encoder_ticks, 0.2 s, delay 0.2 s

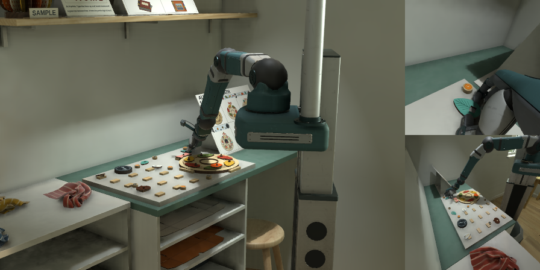R joints 64 82 64 -10 42, 406 -640 15, 47 -5 -88, -11 -99 0, 15, tips 17 25 106, 17 67 108, 6 44 68. Torso joints 767. Base. Camera 65 1711 676, 11 -97 -24, -99 -12 0
2779,2976,2775,1930,2521,15,17,25,106,17,67,108,6,44,68,767,0,0,2048

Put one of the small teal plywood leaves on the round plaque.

2779,2955,2797,1930,2521,12,17,27,105,18,63,106,6,45,65,767,0,0,2048
